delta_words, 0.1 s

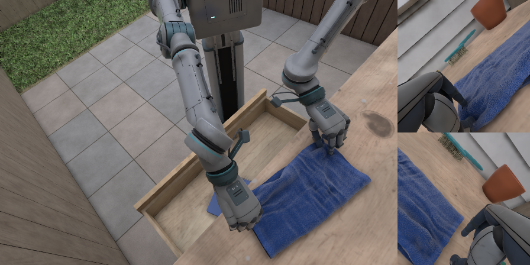R 4 580 151, -10 99 -6, 57 1 -82, 18, tips 15 22 122, 15 73 123, 6 36 87, -8 32 78, -18 32 70. L 244 619 331, 14 96 -24, -46 28 84, 6, tips 15 -30 122, 15 -66 123, 7 -36 87, -9 -31 78, -18 -32 70. Camera 799, -14 82 56, 99 17 0

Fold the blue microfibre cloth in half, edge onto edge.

R right 0 close 1t500500500i500500499m500500500r500499500l500500501 L left 9 down 2 away 11 tipaway 1 ccw 1 tipleft 1 close 1t500499499i500499500m500501499r500500498l501500500
